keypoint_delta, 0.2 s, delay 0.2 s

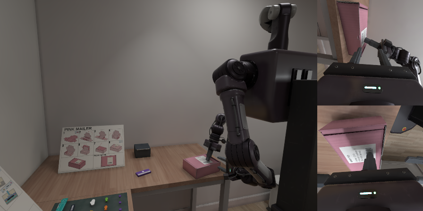R 341 512 1024, -30 94 -16, 46 0 -89, 0. L 379 479 912, -33 14 93, -5 -99 13, 50. Base. Camera 602, 0 15 99, 100 -2 0

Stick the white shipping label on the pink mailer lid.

R502511496500499499500499499 L501500499499500501499500501 B500500500
